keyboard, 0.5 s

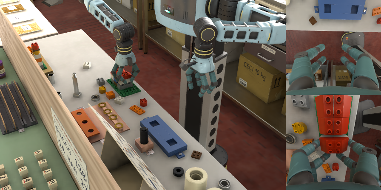R -87 838 1337, 1 100 -1, 87 0 49, 58, tips 18 -35 131, 19 39 131, -19 15 127, -19 -16 128. L 188 704 1054, 0 100 0, -50 0 86, 40, tips 19 28 131, 19 -28 131, -19 -28 131, -19 28 131. Base. Camera 899, -1 57 82, 100 2 0

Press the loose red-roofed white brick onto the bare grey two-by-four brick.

R> a2 f7 w3 x15 L> x1
